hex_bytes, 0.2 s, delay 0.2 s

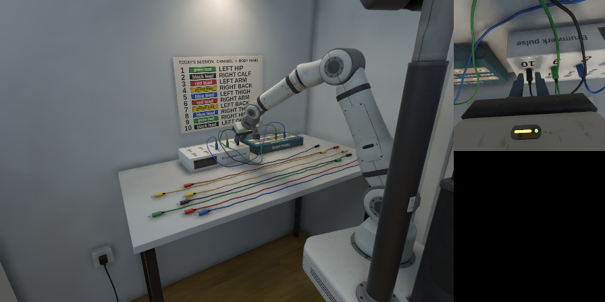R 46 327 1115, -30 76 58, -89 0 -46, 23. Base. Camera 427, -1 32 95, 100 4 0

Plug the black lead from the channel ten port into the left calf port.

7F36F06C48208C06CBC96800800800
